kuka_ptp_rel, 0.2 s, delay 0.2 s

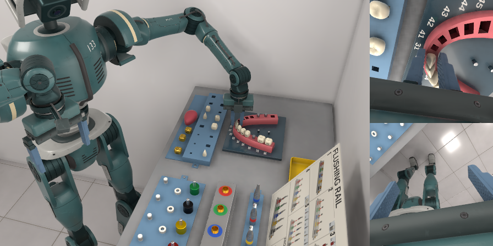R joints 126 54 -100 118 -62 98 -116, 358 -213 370, 0 0 -100, 0 -100 0, 110. L joints 60 82 -84 96 83 -66 -40, 377 481 55, 1 0 -100, 82 57 1, 21. Torso joints 501. Base. Camera 982 -467 923, -54 58 -62, 74 67 -3

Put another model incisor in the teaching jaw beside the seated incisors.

R: PTP_REL {A1 0.01, A2 0.07, A3 0.00, A4 0.07, A5 -0.01, A6 -0.01, A7 0.00}
L: PTP_REL {A1 0.65, A2 0.70, A3 0.66, A4 0.89, A5 0.28, A6 -1.28, A7 0.06}
L: GRIP(28.3)
